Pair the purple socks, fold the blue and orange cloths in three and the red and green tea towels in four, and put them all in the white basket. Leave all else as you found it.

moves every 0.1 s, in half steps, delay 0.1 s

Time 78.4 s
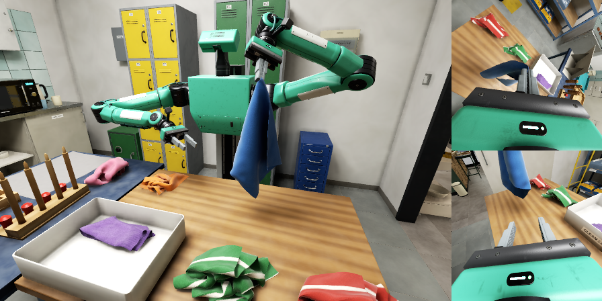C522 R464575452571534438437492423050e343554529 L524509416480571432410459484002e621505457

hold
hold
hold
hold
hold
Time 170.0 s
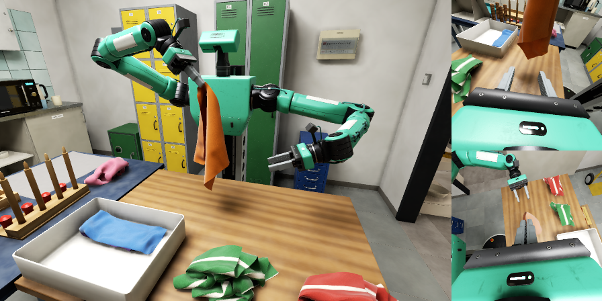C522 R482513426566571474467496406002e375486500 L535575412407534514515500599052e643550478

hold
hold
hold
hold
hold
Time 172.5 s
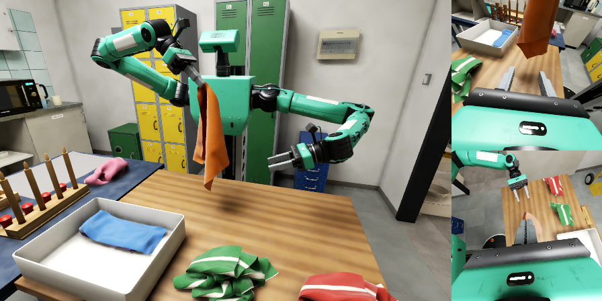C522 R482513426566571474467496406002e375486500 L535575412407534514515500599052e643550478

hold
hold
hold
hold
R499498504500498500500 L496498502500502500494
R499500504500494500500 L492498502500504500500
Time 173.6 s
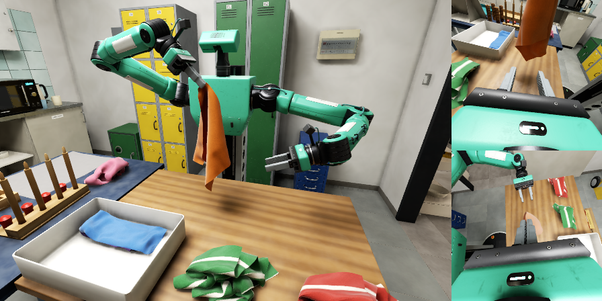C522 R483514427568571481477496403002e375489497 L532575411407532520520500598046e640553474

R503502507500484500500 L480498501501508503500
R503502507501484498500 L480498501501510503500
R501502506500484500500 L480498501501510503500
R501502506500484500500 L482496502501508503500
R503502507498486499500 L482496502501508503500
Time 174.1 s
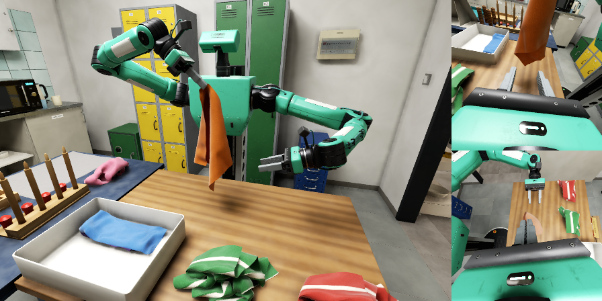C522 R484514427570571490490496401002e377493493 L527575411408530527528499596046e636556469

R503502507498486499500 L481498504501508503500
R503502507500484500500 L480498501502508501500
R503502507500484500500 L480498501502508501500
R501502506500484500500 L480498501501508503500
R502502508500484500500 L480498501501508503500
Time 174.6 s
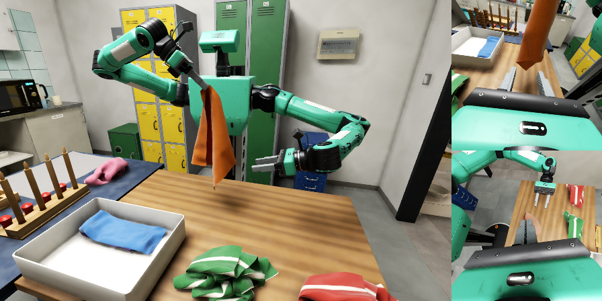C522 R485515428571571500504496400002e378497489 L522575411410527534535499594046e632559464

R503502507500486500500 L482496502502510504500
R503502507500486500500 L482498502502510504500
R501502506500484500500 L482498502501508503500
R501502506500484500500e515508486 L480498501501508503500
R503502507500484500500 L480498501501508503500
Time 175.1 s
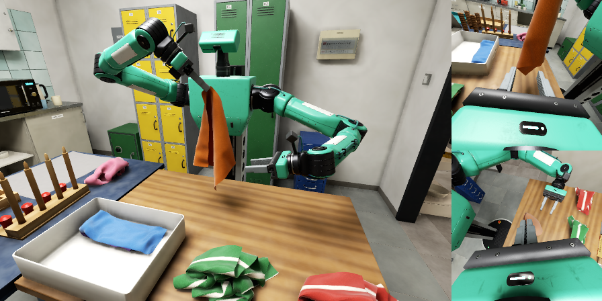C522 R486516429570571511520496402002e382500485 L517575410412524542543499590046e625563458

R500502507500484500500 L480498501501508503500
R500502507498484499500 L482498502501508503500
R501502506498486499500 L482498502501510503500
R503502507500486500500 L482498502501510503500e473504479
R503502507500484500500 L480498501502508501500
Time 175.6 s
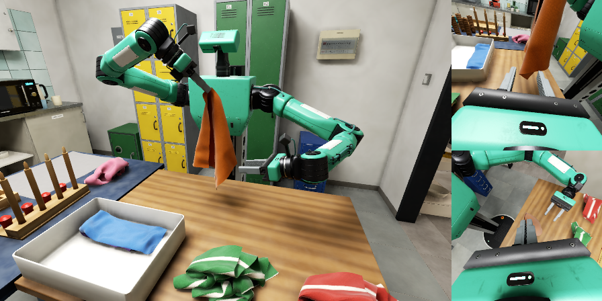C522 R486517430568571520532496405002e385502482 L513575410415521549550500587046e620566455

R501502506500484500500 L482498502502508501500
R501502506500484500500 L482498502501508503500
R501502506500484500500 L481496499501508503500
R500502507500486500500 L483496500501508503500
R500502507500490500500 L486498503501506503500e475516487
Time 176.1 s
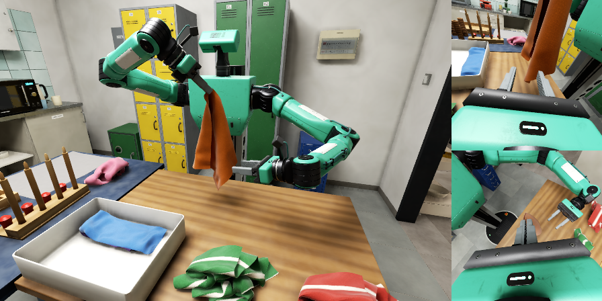C522 R487518430564571530545496411002e389504479 L508575409419519555556500583046e614567450

R499500504500492500500 L489498505e478520492
R499500504500494500500 L492498502500502500500e482518495
L494498501500502500500
L498500503
hold
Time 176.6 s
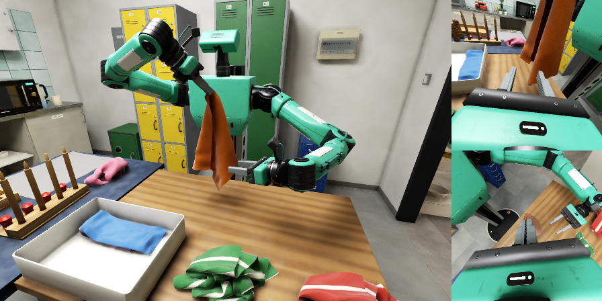C522 R487519431562571534551496414002e391505477 L506575409421517558559500580046e610570448

hold
hold
hold
hold
hold
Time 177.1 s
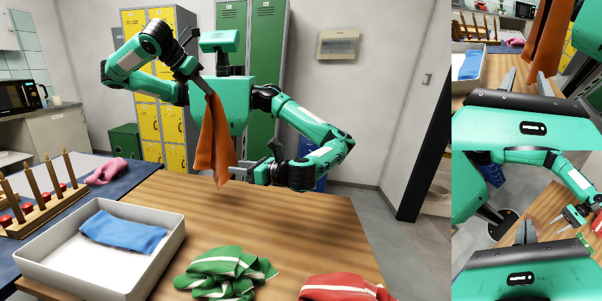C522 R487519431562571534551496414002e391505477 L506575409421517559559500580046e610570448

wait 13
L492500504500504500494
L485504504500508500500
L477508506500512500500
L471510507502514501500
L468512507502518501500
L467512509502520501500
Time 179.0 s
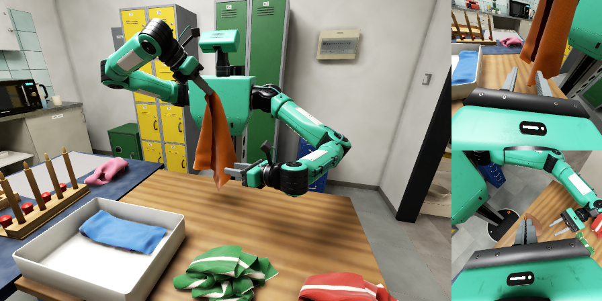C522 R487519431562571534551496414002e391505477 L502577410426516565566500575040e604572445

L467512509500522500500
L469512510500522500500
L472508510502520501500
L472508510502520501500
L471508514500514500500e454500485
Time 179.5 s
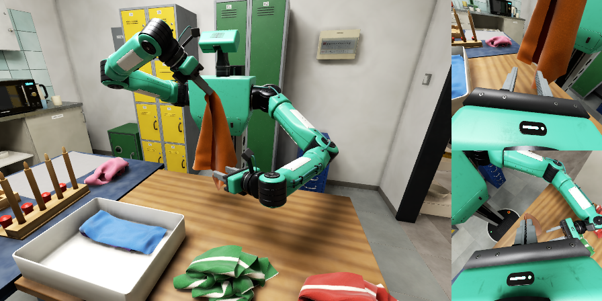C522 R487519431562571534551496414002e391505477 L494581411439515578579500561040e589574439

L470508523500508500500e470502491
L476504532e488506499
L479504537e498510503
L485502536
L488502531500500500500
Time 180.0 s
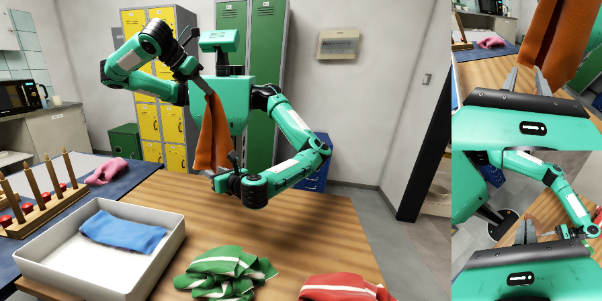C522 R487519431562571534551496414002e391505477 L487583418445514582583500555040e584576438

L491500523
L493500517
hold
hold
hold
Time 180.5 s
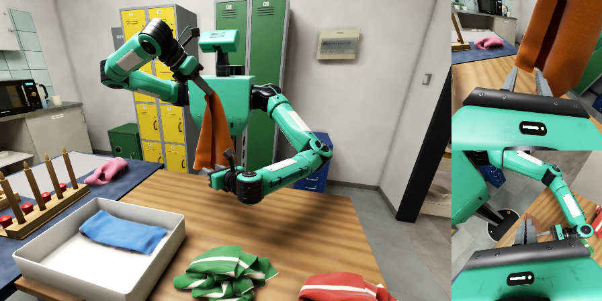C522 R487519431562571534551496414002e391505477 L485583422445514583583500555040e585577439

hold
hold
hold
hold
hold
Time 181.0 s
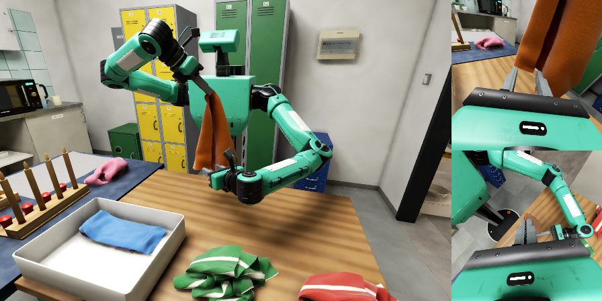C522 R487519431562571534551496414002e391505477 L485583422445514582583500555040e585577439

hold
hold
hold
hold
hold
hold
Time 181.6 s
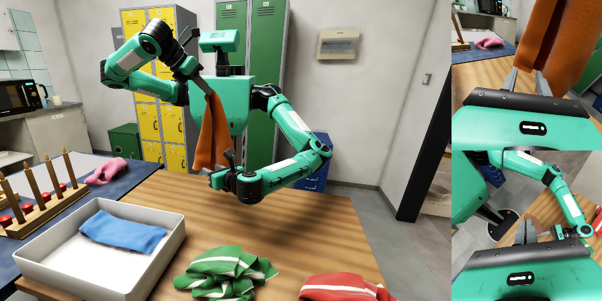C522 R487519431562571534551496414002e391505477 L485583422445514582583500555040e585577439

hold
hold
hold
hold
hold
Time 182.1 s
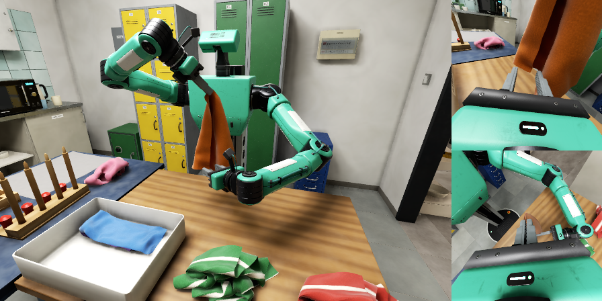C522 R487519431562571534551496414002e391505477 L485583422445514583583500555040e585577439

hold
hold
hold
hold
hold
hold
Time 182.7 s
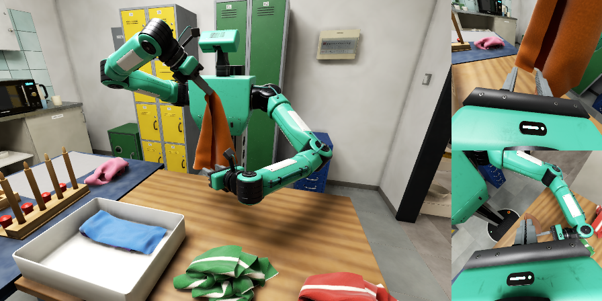C522 R487519431562571534551496414002e391505477 L485583422445514583583500555040e585577439

hold
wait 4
L500498507500500500493
L501498513
L502498518
L502498521
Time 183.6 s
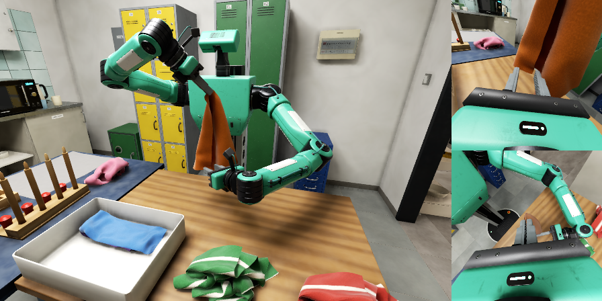C522 R487519431562571534551496414002e391505477 L485583423445514583583500555033e586578439

L499500523
L495500525
L490500525
L487502523e496502499
L485502519e492500497
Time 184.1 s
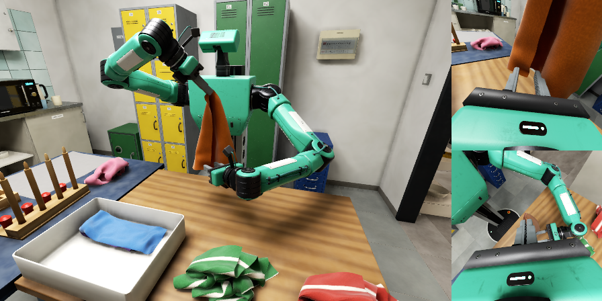C522 R487519431562571534551496414002e391505477 L485584429445514582583500555033e588579441

L485502514
L488500511
L492500509
hold
hold
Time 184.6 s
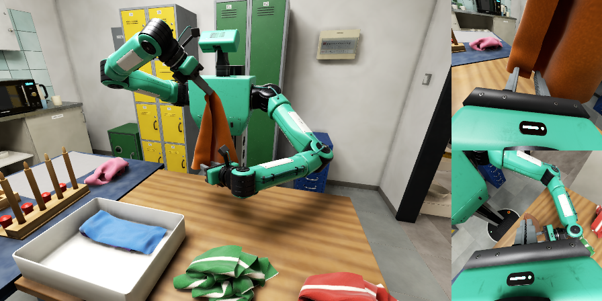C522 R487519431562571534551496414002e391505477 L481585432445514583583500555033e587580441

hold
hold
hold
hold
L491498499500500500490
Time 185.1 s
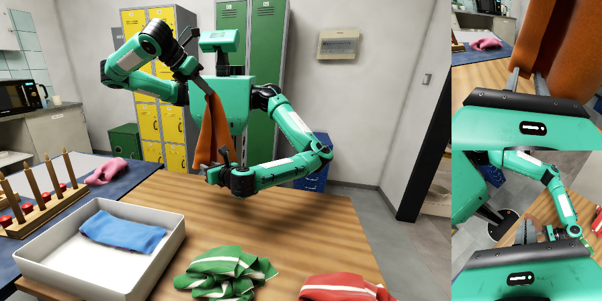C522 R487519431562571534551496414002e391505477 L481585432445514583583500555033e587580441

L486498495500500500490
L488498496500500500493
hold
hold
hold
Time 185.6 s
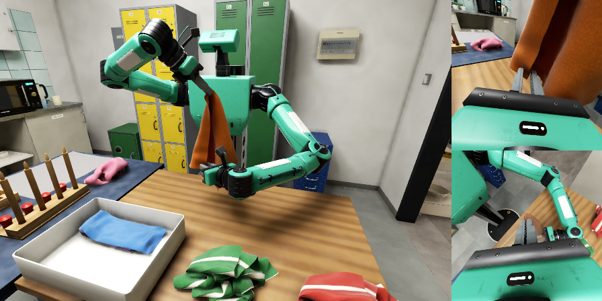C522 R487519431562571534551496414002e391505477 L479585431445514583583500555016e585580440

hold
hold
hold
L494498498498500499492
L491498496498500499492
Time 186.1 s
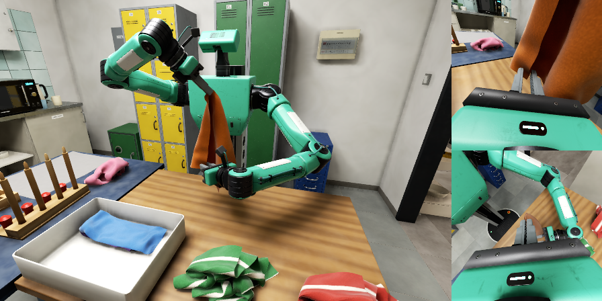C522 R487519431562571534551496414002e391505477 L479585431445514583583500555016e585580440

L491498499500500500495
hold
hold
hold
hold
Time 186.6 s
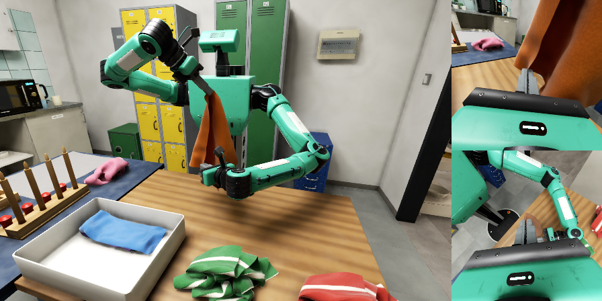C522 R487519431562571534551496414002e391505477 L478585430445514583583500555002e584580440

hold
hold
hold
hold
hold
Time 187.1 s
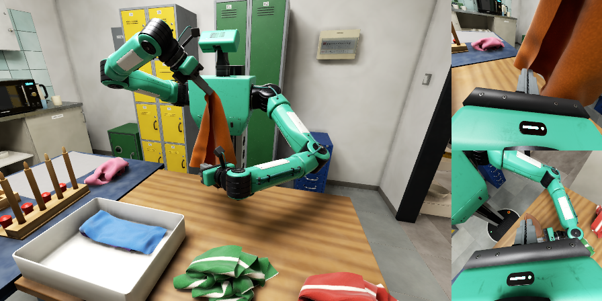C522 R487519431562571534551496414002e391505477 L478585430445514582583500555002e584580440

hold
hold
hold
hold
hold
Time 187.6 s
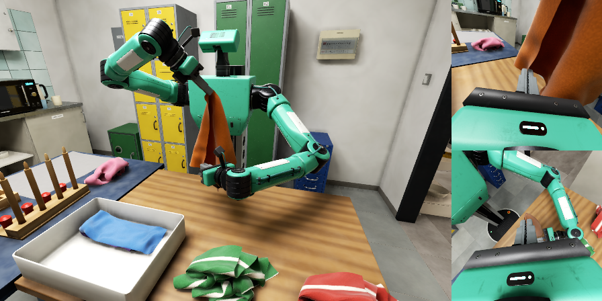C522 R487519431562571534551496414002e391505477 L478585430445514582583500555002e584580440

hold
hold
hold
hold
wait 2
R497498501496498499500 L505494496498498499500
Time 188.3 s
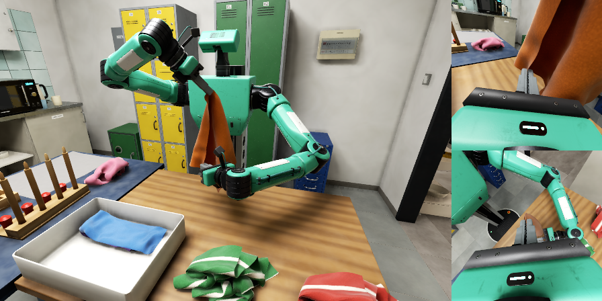C522 R487519431562571534551496414002e391505477 L478585430445514582583500555002e584580440

R492498497489496498500 L510490490497496498500
R489500495485494497500 L512486482493494495500
R486502493482494495500 L516484477492492494500
R482502490479492495500 L519480472490492493500
R479502488476490496500 L520478470490490493500e517470492
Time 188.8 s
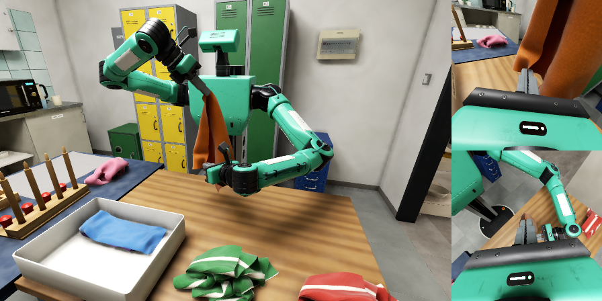C522 R485519429563573528555485418002e389505478 L481582425442520579580500559002e586577439

R479502488475490495500 L522476469490490493500
R482502488475490495500 L523476470491490492500
R482502488475492495500e484506509 L522476471491488492500
R481502489475492495500 L521476473490488493500
R481502489475490495500 L520476475488490492500
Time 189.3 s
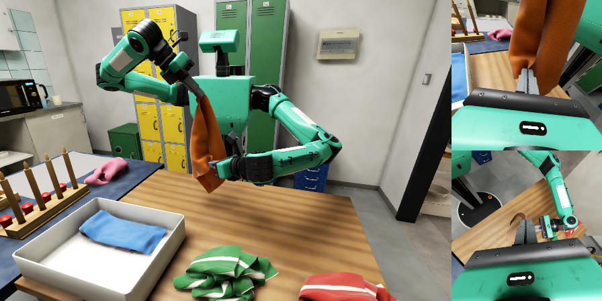C522 R480521425564575517560465428002e385507480 L487576416436530571574499567002e592570438

R479502488475490495500 L520476475490490490500
R479506488477490499500 L520476475490488490500
R480508491476488503500 L519476476488486489500
R480506491477488506500 L519476476489486488500e517462497
R480506491475488507500 L520476478489486488500e516466499
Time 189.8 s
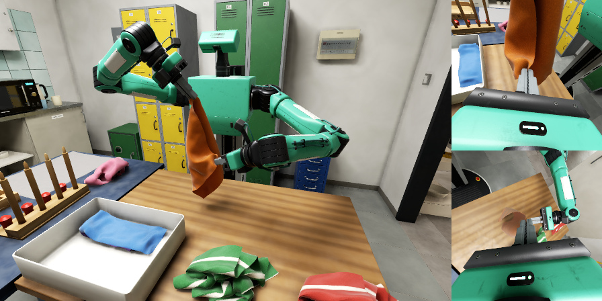C522 R475522421564577507567450445002e380510482 L493570409433543560567500574002e597563438

R478508490475488507500 L520474478487486486500e513470499
R477510491477488509500 L519474479487488486500e511468498
R477510491477488509500 L518472478487488486500e508466496
R478510490477488509500 L518474478487486486500
R478510490477488506500 L519474479487486486500
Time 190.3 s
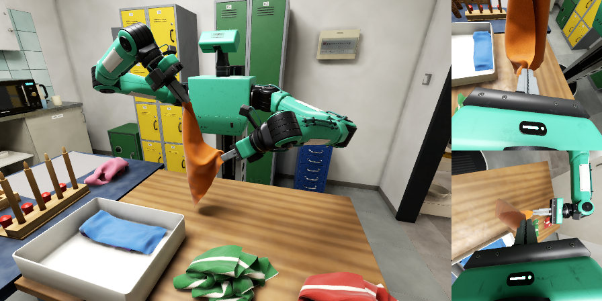C522 R469525418558581497575445464002e378510484 L498564403433557547558501582002e602554439

R480510491477488506500 L518474481488486489500
R480512491475488507500 L517474483489486488500
R481510489477490509500 L517474483487486486500
R482510490477488509500e490502508 L517474483487488486500
R484510489477488509500 L516476484487488486500
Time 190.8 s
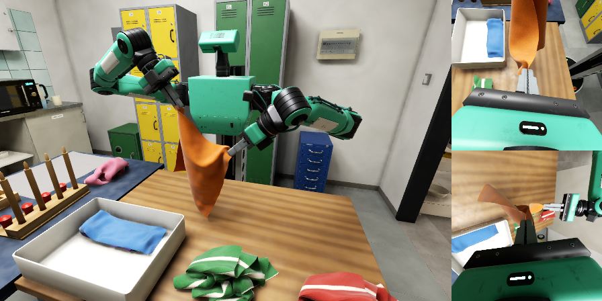C522 R464528414554583485582445485002e374512486 L503558397435569532547504588002e606546439

R484512489479488510500 L516476484486488485500
R484514489483486510500 L516476484484488484500
R485512490485486511500 L516476484483488483500
R485512490486486513500 L516476484481490482500
R485514490485486514500 L516476487482490480500
